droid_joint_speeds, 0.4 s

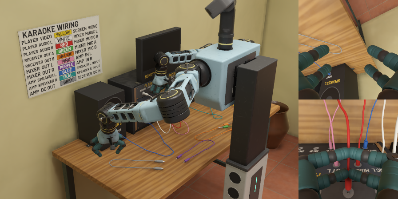R joints 70 27 -80 95 70 -91 -24, 474 -66 203, 5 0 -100, 1 100 0, 0, tips 19 -4 109, 19 6 110, -19 7 106, -19 -7 106. L joints 84 122 -106 120 94 -55 -127, 290 486 191, 27 -16 -95, 51 86 0, 57, tips 19 36 119, 19 -37 119, -19 -37 119, -19 36 119. Torso joints 814. Base. Camera -706 1323 1015, 61 -67 -41, -74 -67 -1

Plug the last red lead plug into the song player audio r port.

[0.02, -0.02, 0.02, -0.06, 0.02, -0.02, -0.04, 1.00, 0.000, 0.003, 0.000, 0.000, 0.000, 0.000, 0.000, 0.000, 0.000, 0.000, 0.000, 0.000, 0.00, 0.00, 0.00, 0.00, 0.00, 0.00, 0.00, 0.49, 0.000, 0.000, 0.000, 0.000, 0.000, 0.000, 0.000, 0.000, 0.000, 0.000, 0.000, 0.000, 0.000, 0.000, 0.000, 0.000]
